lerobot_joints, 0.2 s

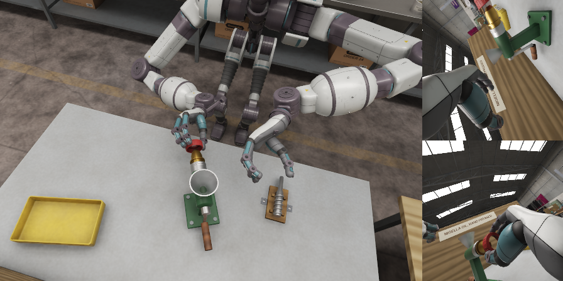R joints 67 37 -53 124 -54 -64 134, 764 -62 949, 89 45 -5, 38 -67 63, 49, tips 20 23 153, 31 91 155, 5 93 154. L joints 149 52 -118 122 -7 -59 25, 857 187 1069, 89 46 0, -45 89 -9, 76, tips 22 -9 153, 30 -106 155, 6 -106 154. Torso joints 280. Base. Camera 1186 70 1659, -53 -10 -84, -29 96 7
{"right_j1.pos": 67.4, "right_j2.pos": 36.6, "right_j3.pos": -52.6, "right_j4.pos": 124.4, "right_j5.pos": -54.1, "right_j6.pos": -63.8, "right_j7.pos": 133.9, "right_grip.pos": 41, "right_thumb_x.pos": 19.6, "right_thumb_y.pos": 22.8, "right_thumb_z.pos": 152.9, "right_index_x.pos": 30.7, "right_index_y.pos": 91.2, "right_index_z.pos": 154.5, "right_middle_x.pos": 5.3, "right_middle_y.pos": 93.0, "right_middle_z.pos": 154.3, "left_j1.pos": 148.6, "left_j2.pos": 51.5, "left_j3.pos": -118.0, "left_j4.pos": 122.3, "left_j5.pos": -7.1, "left_j6.pos": -59.3, "left_j7.pos": 24.5, "left_grip.pos": 64, "left_thumb_x.pos": 21.7, "left_thumb_y.pos": -9.5, "left_thumb_z.pos": 153.2, "left_index_x.pos": 29.7, "left_index_y.pos": -106.0, "left_index_z.pos": 154.9, "left_middle_x.pos": 6.0, "left_middle_y.pos": -105.7, "left_middle_z.pos": 154.4, "t1.pos": 280.4, "forward.pos": 0.0, "left.pos": 0.0, "turn_left.pos": 0.0}

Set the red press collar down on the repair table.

{"right_j1.pos": 70.0, "right_j2.pos": 44.6, "right_j3.pos": -54.6, "right_j4.pos": 128.7, "right_j5.pos": -46.8, "right_j6.pos": -60.7, "right_j7.pos": 124.1, "right_grip.pos": 29, "right_thumb_x.pos": 23.4, "right_thumb_y.pos": 53.0, "right_thumb_z.pos": 146.0, "right_index_x.pos": 29.7, "right_index_y.pos": 72.4, "right_index_z.pos": 150.6, "right_middle_x.pos": 6.1, "right_middle_y.pos": 80.6, "right_middle_z.pos": 150.7, "left_j1.pos": 148.6, "left_j2.pos": 51.5, "left_j3.pos": -118.0, "left_j4.pos": 122.3, "left_j5.pos": -7.1, "left_j6.pos": -59.3, "left_j7.pos": 24.6, "left_grip.pos": 60, "left_thumb_x.pos": 21.7, "left_thumb_y.pos": -11.9, "left_thumb_z.pos": 153.2, "left_index_x.pos": 29.7, "left_index_y.pos": -103.5, "left_index_z.pos": 154.9, "left_middle_x.pos": 5.9, "left_middle_y.pos": -103.2, "left_middle_z.pos": 154.4, "t1.pos": 280.8, "forward.pos": 0.0, "left.pos": -0.1, "turn_left.pos": 0.0}
